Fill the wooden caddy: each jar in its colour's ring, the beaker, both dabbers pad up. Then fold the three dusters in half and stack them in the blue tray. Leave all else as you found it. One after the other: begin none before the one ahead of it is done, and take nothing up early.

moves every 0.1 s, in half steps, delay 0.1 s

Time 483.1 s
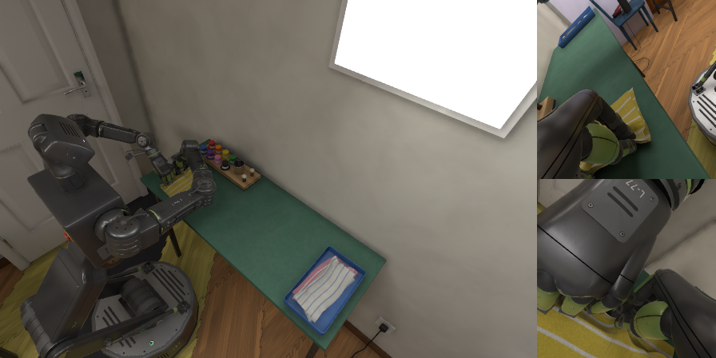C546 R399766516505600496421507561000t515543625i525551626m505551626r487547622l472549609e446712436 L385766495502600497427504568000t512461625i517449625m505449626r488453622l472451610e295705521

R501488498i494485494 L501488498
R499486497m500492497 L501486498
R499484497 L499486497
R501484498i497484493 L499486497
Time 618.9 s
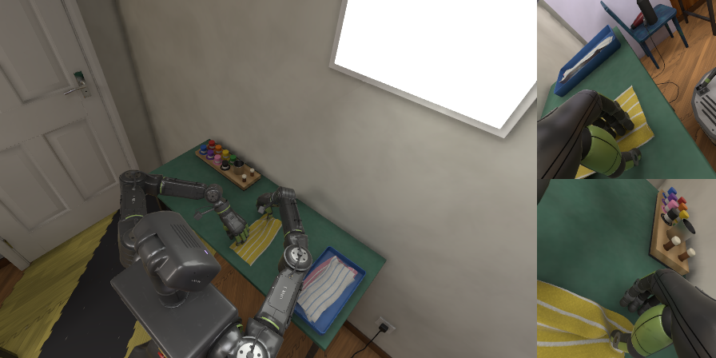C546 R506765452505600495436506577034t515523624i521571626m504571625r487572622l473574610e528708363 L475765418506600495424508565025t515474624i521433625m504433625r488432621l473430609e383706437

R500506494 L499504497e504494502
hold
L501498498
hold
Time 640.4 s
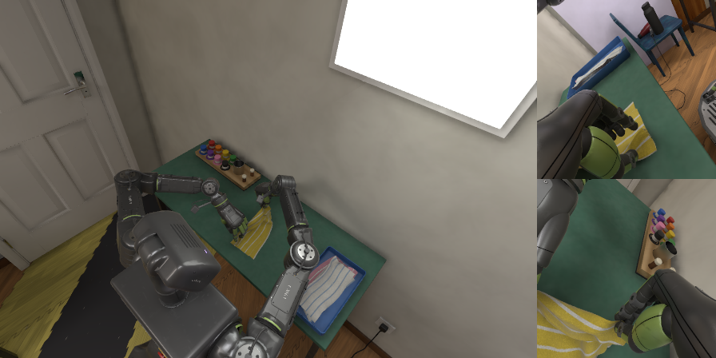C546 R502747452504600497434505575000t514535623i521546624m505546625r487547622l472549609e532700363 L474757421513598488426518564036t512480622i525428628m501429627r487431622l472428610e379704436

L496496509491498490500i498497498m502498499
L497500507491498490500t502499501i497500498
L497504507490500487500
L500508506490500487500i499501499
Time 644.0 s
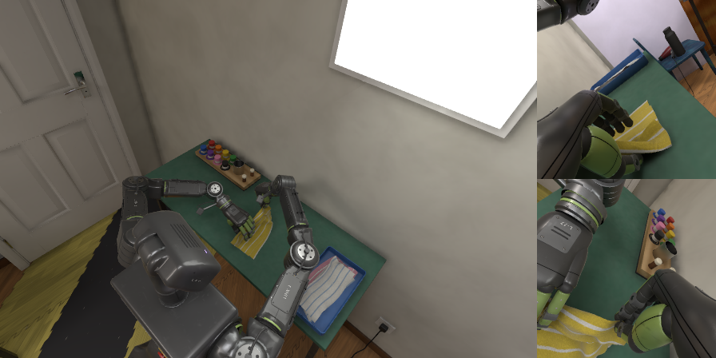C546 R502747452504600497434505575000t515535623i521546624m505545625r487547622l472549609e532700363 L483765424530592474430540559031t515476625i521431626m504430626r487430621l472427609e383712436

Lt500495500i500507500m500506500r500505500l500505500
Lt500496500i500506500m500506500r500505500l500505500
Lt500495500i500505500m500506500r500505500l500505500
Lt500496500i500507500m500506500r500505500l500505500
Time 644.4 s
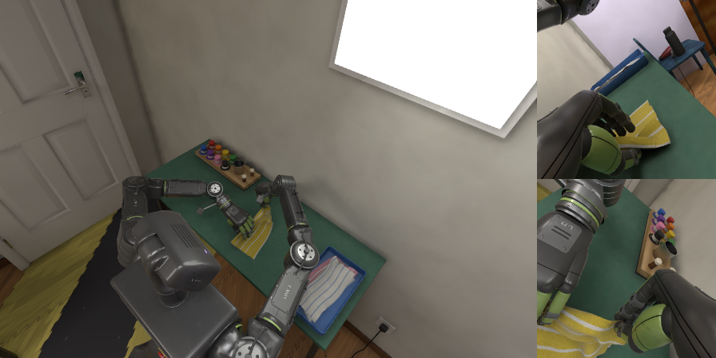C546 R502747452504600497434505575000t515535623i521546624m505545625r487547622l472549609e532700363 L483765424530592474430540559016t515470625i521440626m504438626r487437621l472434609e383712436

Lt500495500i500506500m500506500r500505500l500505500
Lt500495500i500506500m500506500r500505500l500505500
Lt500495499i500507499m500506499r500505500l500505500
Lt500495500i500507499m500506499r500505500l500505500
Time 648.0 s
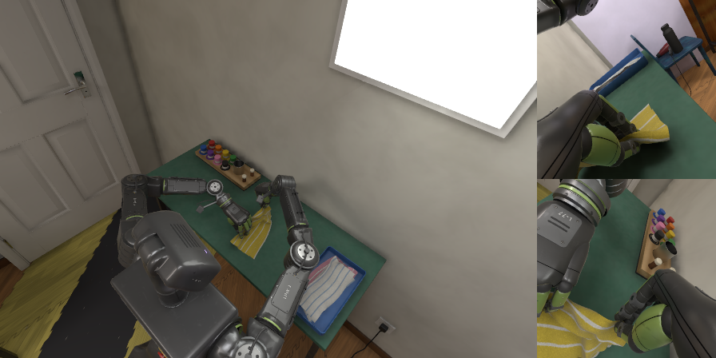C546 R502747452504600497434505575000t515535623i521546624m505545625r487547622l472549609e532700363 L482760423525594478428533561000t516464626i526451625m504448627r487452622l472451609e383709437

L499482493506500507500
L498484495506500507500
L498484495506500507500
L498482495506500507500
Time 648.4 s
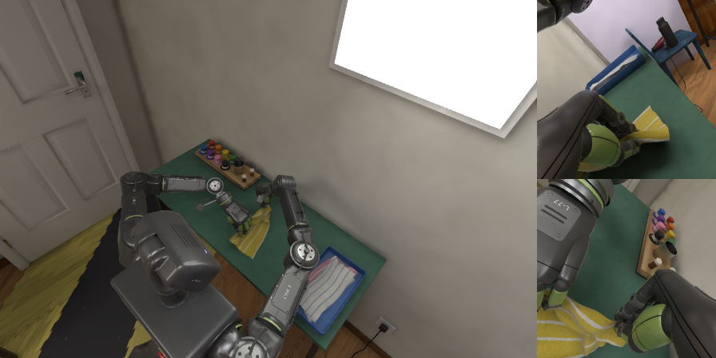C546 R502747452504600497434505575000t515535623i521546624m505545625r487547622l472549609e532700363 L482758423521596482427528562000t516464626i526451625m504448627r487452622l472451609e383707437

L499482493506500507500
L497484492508500508500
L498486495506500507500
L498486495504500506500
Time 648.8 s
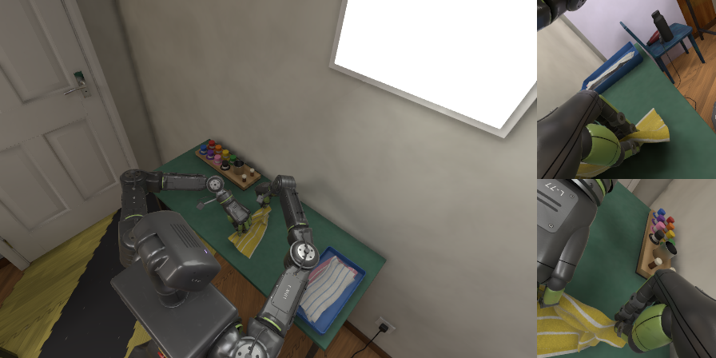C546 R502747452504600497434505575000t515535623i521546624m505545624r487547622l472549609e532700363 L481755422516598486426521563000t516464626i526451625m504448627r487452622l472451609e384705438

L498488495504502506500
L500490496
L502494496502500501500
Lt501473489m500509495
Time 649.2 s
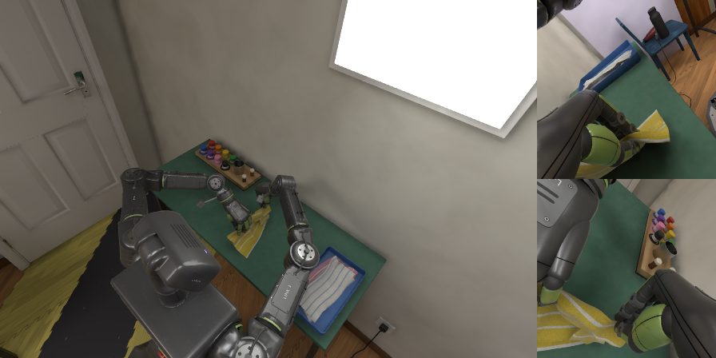C546 R502747452504600497434505575000t515535623i521546624m505545624r487547622l472549609e532700363 L481753422513598488425518564000t516464626i526451625m504448627r487452622l472451609e384704438

hold
Lm501509495
hold
hold
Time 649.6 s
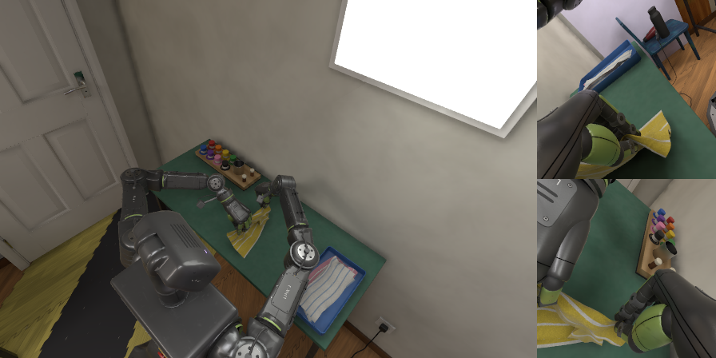C546 R502747452504600497434505575000t515535623i521546624m505545624r487547622l472549609e532700363 L481753422513598488425518564000t514462625i526452625m504451625r487453622l472451609e384704438

hold
hold
R502492496 L500492496501500503500
R502486496500498500500 L500486496
R502482494502496501500 L500482496503500503500
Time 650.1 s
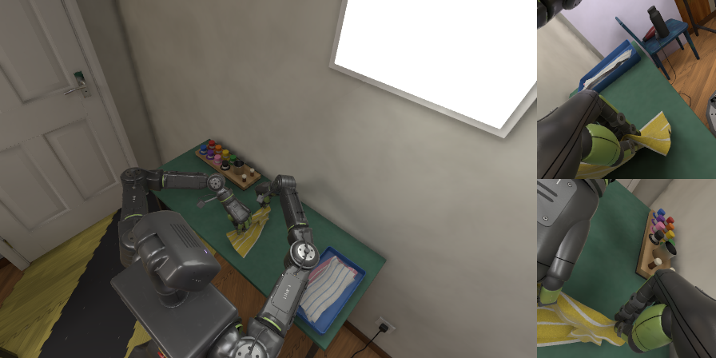C546 R503745452504600497433505574000t515535623i521546624m505545624r487547622l472549609e532699363 L481751422512599489425516564000t514462625i526452625m504451625r487453622l472451609e385703438

R502482494 L499480497
R504480495500498500500e497484501 L502478496504500502500
R504478495500496500500e496478505 L502478496503500503500
R504476495e499478502 L500476496503500503500e503482503
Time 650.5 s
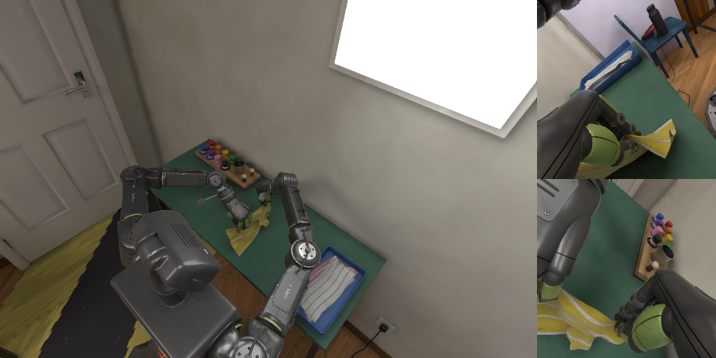C546 R503742451503600498432504573000t515535623i521546624m505545624r487547622l472549609e532696362 L481748422510599491425514565000t514462625i526452625m504451625r487453622l472451609e385701439

R505476493501496503500e500482500 L499472497503500503500e501484503
R508470490501496503500 L502466496505498504500
R511472489500496500500 L503470493504500506500
R514474488500496500500 L506468492502500505500
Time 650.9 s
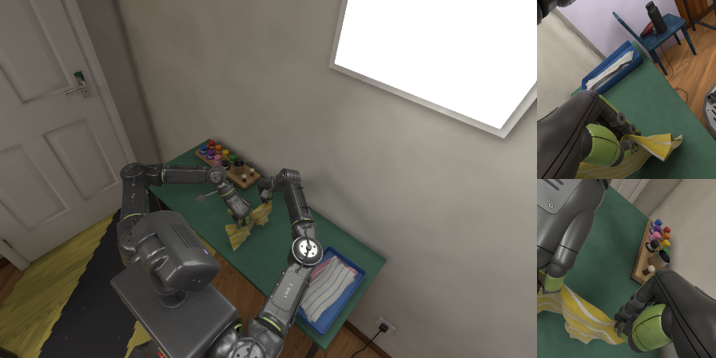C546 R505736450503600498430503571000t515535623i521546624m505545625r487547622l472549609e534692362 L481742421507600494424509565000t514462625i526452625m504451625r487453622l472451609e387698440

R517472485502494501500 L508466490503500503500
R518470484 L514464487505500504500
R520470483501496503500 L516464483505500504500
R524476480e517484490 L518466484503500503500
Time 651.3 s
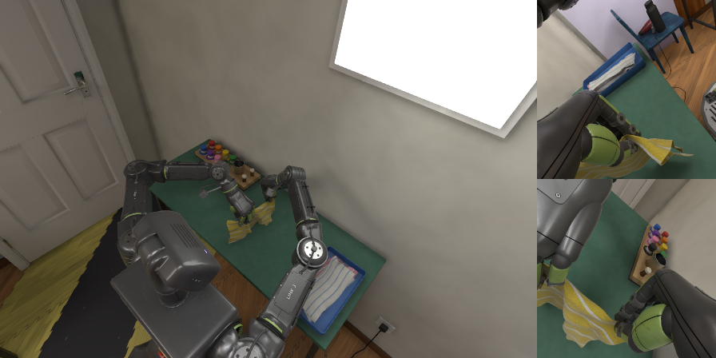C546 R509730447501600499427502568000t515535623i521546624m505545624r487547622l472549609e537690360 L484734419504600497424505565000t514462625i525452625m504450625r487453622l472451609e391695441

R527480477500496500500 L520468483501500503500
R529486478 L524474480501500503500
R530490476 L525482476
R531492474 L528486475
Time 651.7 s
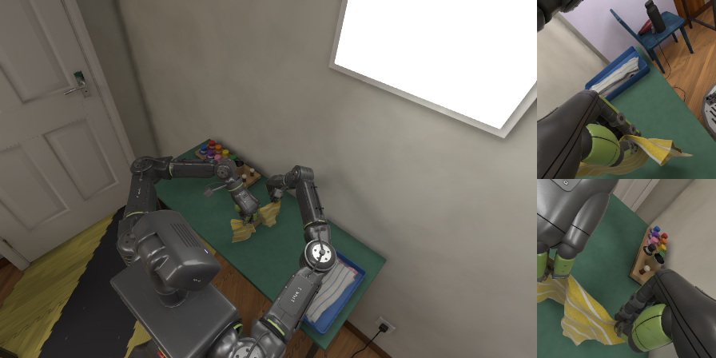C546 R514728443502600499426502567000t515535623i521546624m505545625r487547622l472549609e543688356 L489729416502600497424503565000t514461625i525452625m504450625r487453622l472451609e398693443

R530492476 L531488474
R530492476 L531490474
R530492476 L531490474
R530494476 L531490474
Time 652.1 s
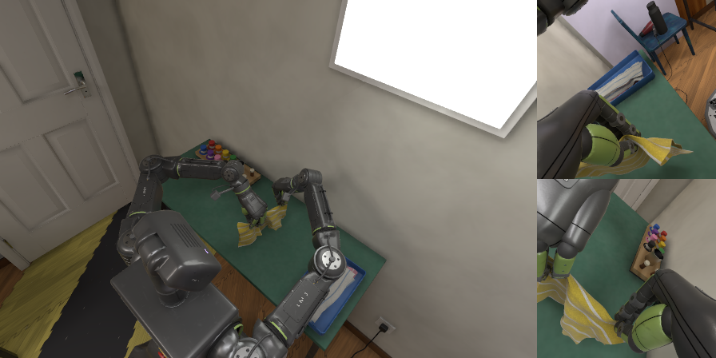C546 R521726438502600499426502567000t515535623i521546624m505545624r487547622l472549609e548689351 L495727411502600497424503565000t514461625i525452625m504450625r487453622l472451609e406692444

R528494475 L531492474e534488501
R528496475e519498480 L528494475
R527496477e517496479 L528494475
R525496478 L527494477
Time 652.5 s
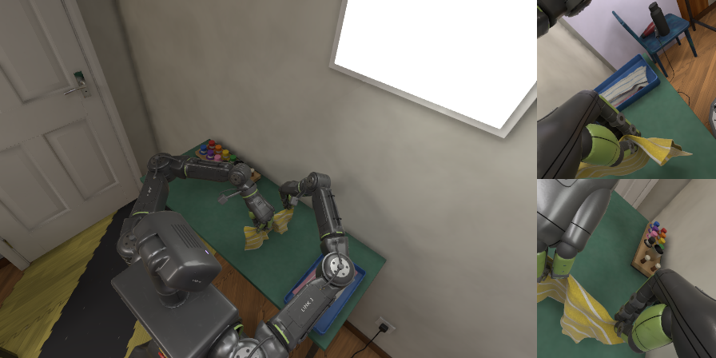C546 R527726434502600499426502567000t515535623i521546624m505545624r487547622l472549609e553688346 L502726406502600497424503565000t514461625i525452625m504450625r487453622l472451609e413689444

R522498479500500500500 L525498478
R521498481 L521498481
R519498482 L519498482
R518498484 L519496482
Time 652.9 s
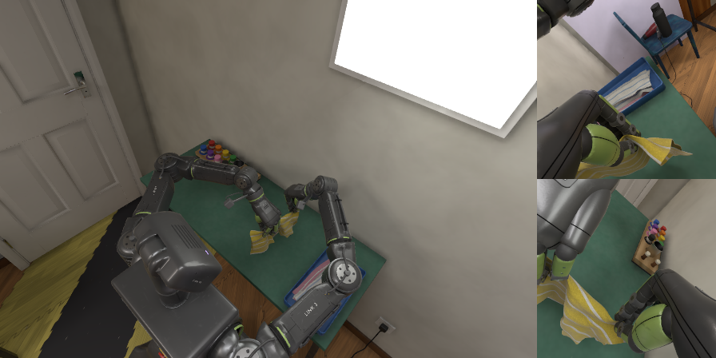C546 R532726430502600499426502568000t515535623i521546624m505545624r487547622l472549609e556689343 L507726402502600497424503565000t514461625i525452625m504450625r487453622l472451609e419689444

R515498485 L518496484
R514498487 L515498485
R512498488 L512498488
R506498492 L506498492
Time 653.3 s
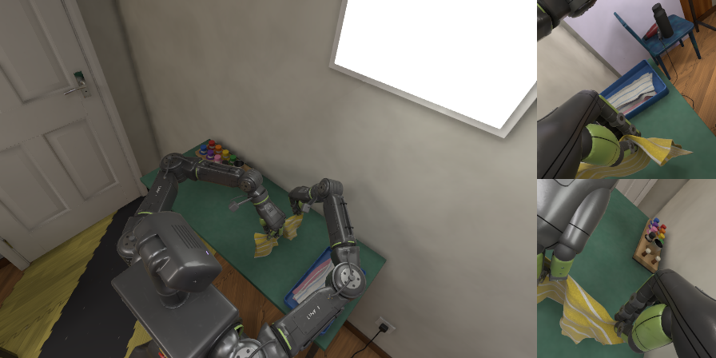C546 R535726427501600499426502568000t515535623i521546624m505545624r487547622l472549609e558689340 L510726399502600497424503565000t514461625i525452625m504450625r487453622l472451609e423689443

hold
hold
hold
hold
